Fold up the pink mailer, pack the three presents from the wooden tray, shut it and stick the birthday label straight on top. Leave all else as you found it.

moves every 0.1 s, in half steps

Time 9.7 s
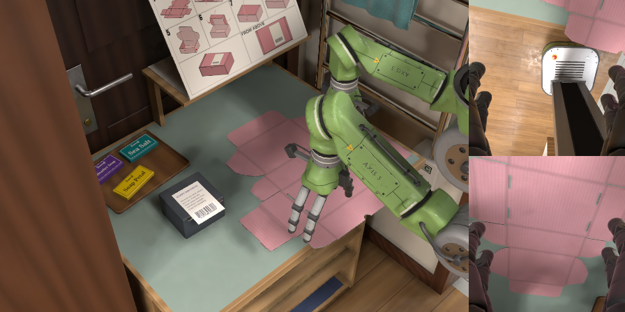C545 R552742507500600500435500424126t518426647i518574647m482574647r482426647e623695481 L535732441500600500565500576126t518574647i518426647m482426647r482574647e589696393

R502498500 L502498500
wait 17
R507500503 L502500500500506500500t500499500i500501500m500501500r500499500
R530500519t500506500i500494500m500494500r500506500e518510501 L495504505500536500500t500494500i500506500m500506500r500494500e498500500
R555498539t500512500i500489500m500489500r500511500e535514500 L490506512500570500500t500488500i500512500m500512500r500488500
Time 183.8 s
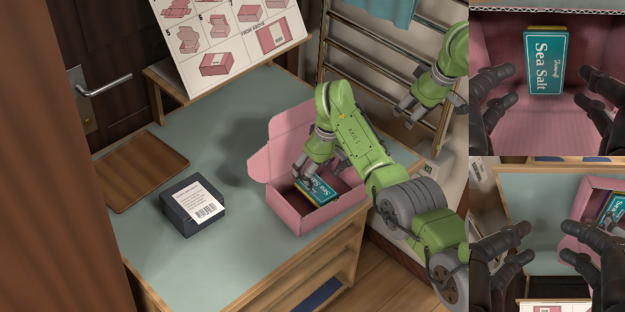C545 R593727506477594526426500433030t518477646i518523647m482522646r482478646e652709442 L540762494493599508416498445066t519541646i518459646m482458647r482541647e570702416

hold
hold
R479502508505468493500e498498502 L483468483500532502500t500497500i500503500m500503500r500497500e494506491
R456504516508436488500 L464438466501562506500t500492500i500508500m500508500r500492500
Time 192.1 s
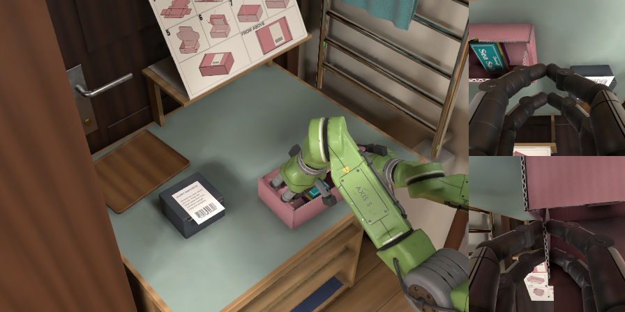C545 R561759505452546575414495449000t518492646i518506646m482508646r482494646e663731431 L520737460477591535416500445000t518505647i518493647m482495647r482507646e577710381

L504498501500500498500r500495498
L526488524484500489500
L556474551466500478500i500505498m500505498
Re500502500 L576474564461500476500t500497498r500496498e472428598
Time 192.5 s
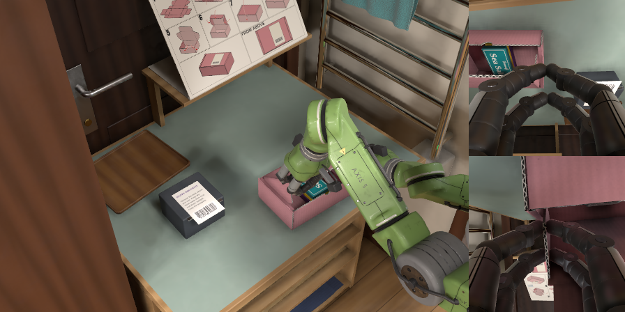C545 R561759505452546575414495449000t518492646i518506646m482508646r482494646e663731431 L526735465485596523416500445000t518505647i518493647m482495647r482507647e573703390

Re500504500 L584484565470500481500e488442585
R500500500500500502500 L586494562477500484500
Rt500508496i500491496m500489495r500509496 L587498558479500485500
R502498498t500503499i500496499m500495498r500504499 L564512540486502488500
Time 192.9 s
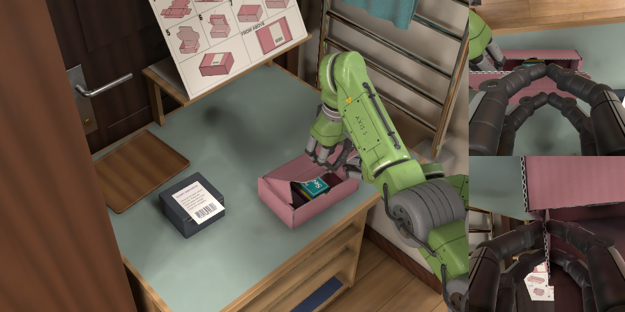C545 R561759505452545575414494449000t518492646i518506646m482509646r482494646e664731431 L545733478498600503417500445000t518505646i518493647m482495647r482508646e573691407

R503498495t500499500i500501500m500501500r500499500 L532528519i500504498
R503496493t500499500 L511526504500500498500
R504494489t500499500i500502500m500501500r500498500
R507490485t500498500i500503500m500501500r500498500 Lm500504498r500496498
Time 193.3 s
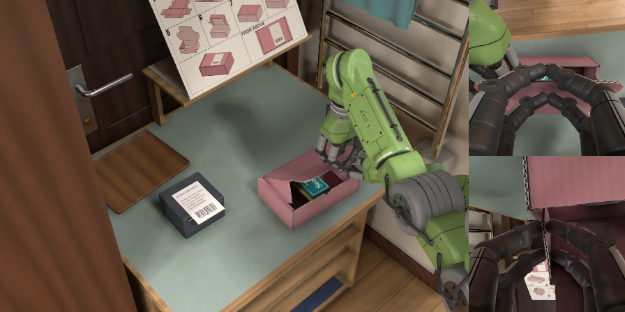C545 R562759504452545575414494449002t518489647i518507646m482511647r482493646e665731430 L549738481500600500416500445000t518505646i518493647m482495647r482508646e573692409

R513488480t500496500i500505500m500504500r500495500
R518484477t500493500i500508500m500506500r500492500
R522482474t500495500i500507500m500505500r500492500 Lt500497498
R531482482
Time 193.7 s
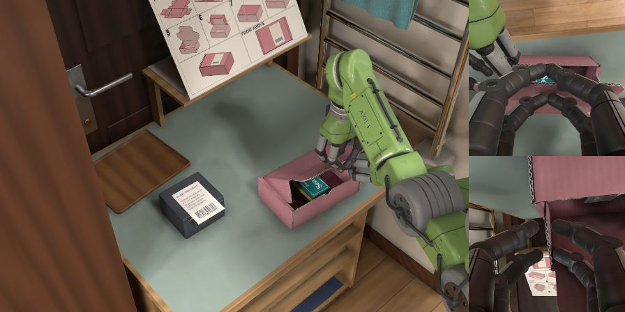C545 R565756500452545575414494449013t518484647i518513646m482515647r482487646e669730429 L549738481500600500416500445000t518505646i518493647m482495647r482508646e573692409

R542486499i500503500 Lt500498499m500504498
R558492520
R569496537498500500500t500502500i500499500m500498500r500501500
R546498545480498491500t500505500i500496500m500495500r500504500 Lr500497498
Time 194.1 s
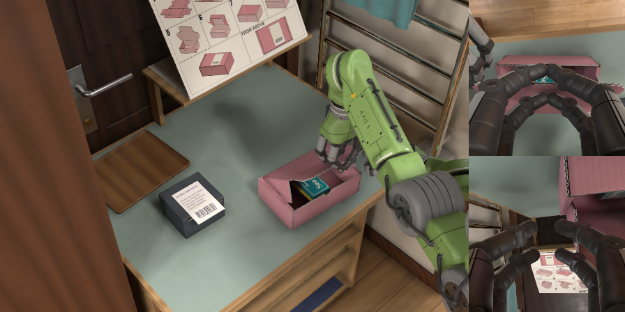C545 R577754503452546575414494449018t518483647i518517646m482516647r482484646e678728424 L549738481500600500416500445000t518506646i518493646m482495646r482508646e573692409

R509496541458494479500t500505500m500495500
R484494535442490471500t500505500i500496500m500495500r500504500
R476494537433488467500t500505500i500496500m500495500r500504500
R475494541427486466500t500505500i500496500m500495500r500504500
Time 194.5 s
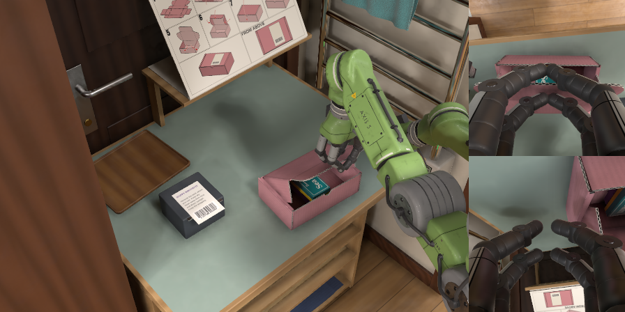C545 R577755511460578548416489447007t518489647i518512646m482511647r482488646e660724433 L549738481500600500416500445000t518506646i518493646m482495646r482508646e573692409

R482494538422480485500t500505500i500495500m500494500r500504500 Lm500503498
R489498530420478510500t500505500i500495500m500495500r500504500
R494506521422478530500i500495500r500504500
R495512517424480542500i500496500r500505500
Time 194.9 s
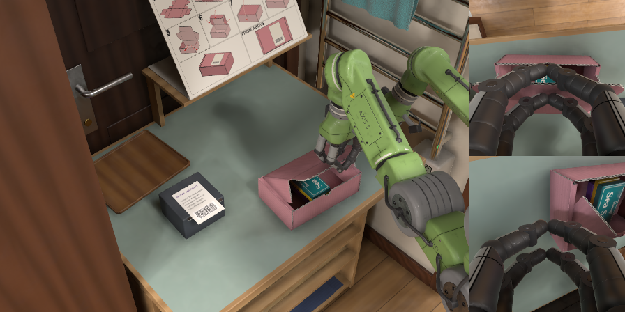C545 R573756517454588492427456448000t518494647i518508647m482506647r482492647e644713458 L549738481500600500416500445000t518506646i518493646m482495646r482508646e573692409

R479522510438484541500t500504498i500494498m500493497r500505498e480468599 Le498502502
R458530503456490530500t500505498i500494497r500505498
R463524498476496514500m500494497
R483510495i500494497m500494497r500505498
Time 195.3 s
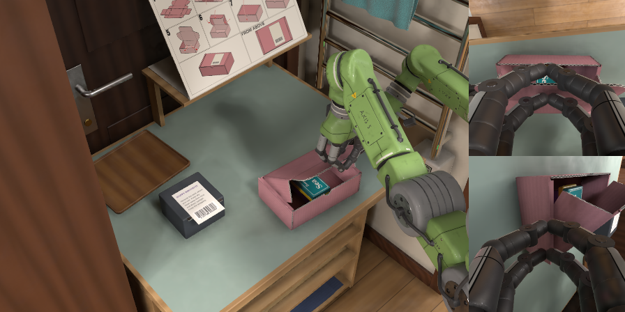C545 R567761518439568460444427462000t518495647i518507647m482505647r482493647e640708474 L549738481500600500416500445000t518506646i518493646m482495646r482508645e573692409

Li500503498
hold
R501498496500500500500t500504498
Ri500494498
